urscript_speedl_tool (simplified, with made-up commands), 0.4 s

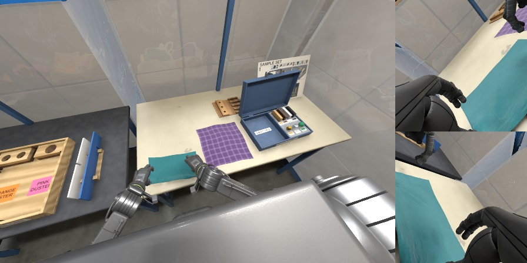R -30 644 240, -6 97 23, -61 -22 76, 43, tips 13 11 105, 20 67 105, 5 67 105, -8 34 55, -18 33 50. L -228 644 189, -4 97 23, 2 23 -97, 42, tips 13 -12 105, 20 -67 105, 6 -67 105, -9 -34 55, -18 -33 50. Base. Head -15 55. Camera 1542, 0 82 57, 100 0 0

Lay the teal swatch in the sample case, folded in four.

right: speedl(in_tool([-0.012, 0.071, 0.013, 0.07, 0.08, -0.56]), a=5)
right: rq_move(118)
right: set_thumb([0.000, 0.000, 0.000])
right: set_index([0.000, 0.000, 0.000])
right: set_middle([0.000, 0.000, 0.000])
right: set_ring([0.000, 0.000, 0.000])
right: set_little([0.000, 0.000, 0.000])
left: speedl(in_tool([0.022, -0.005, -0.002, -0.10, 0.11, 0.66]), a=5)
left: rq_move(121)
left: set_thumb([0.000, 0.000, 0.000])
left: set_index([0.000, 0.000, 0.000])
left: set_middle([0.000, 0.000, 0.000])
left: set_ring([0.000, 0.000, 0.000])
left: set_little([0.000, 0.000, 0.000])
set_base([0.000, 0.000, 0.000])
set_head([0.00, 0.00])
